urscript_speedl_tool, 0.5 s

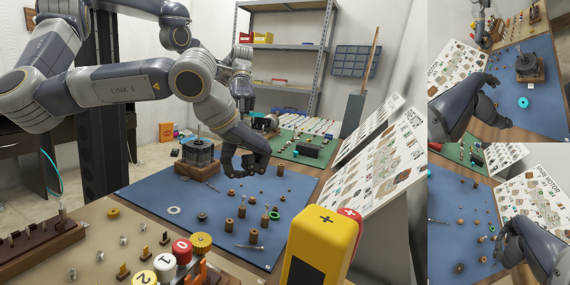R 73 226 451, 2 100 0, 93 -2 38, 0, tips 17 39 106, 19 50 107, 6 44 66, -10 42 59, -21 41 54. L 84 179 801, 0 100 0, -4 0 100, 86, tips 15 4 124, 24 -97 125, 7 -97 125, -10 -40 66, -21 -39 59. Base. Camera 332, 2 32 95, 100 -6 0

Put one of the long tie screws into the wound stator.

speedl(in_tool([0.011, 0.014, 0.017, 0.00, 0.01, 0.00]), a=5) # right
rq_move(255) # right
set_thumb([0.001, -0.009, 0.003]) # right
set_index([-0.001, 0.014, 0.002]) # right
set_middle([0.000, 0.000, 0.005]) # right
set_ring([0.000, -0.002, 0.006]) # right
set_little([-0.001, 0.000, 0.005]) # right
speedl(in_tool([0.001, 0.000, 0.000, 0.00, 0.00, 0.00]), a=5) # left
rq_move(25) # left
set_thumb([0.000, 0.000, 0.000]) # left
set_index([0.000, 0.000, 0.000]) # left
set_middle([0.000, 0.000, 0.000]) # left
set_ring([0.000, 0.000, 0.000]) # left
set_little([0.000, 0.000, 0.000]) # left
set_base([0.000, 0.000, 0.000])
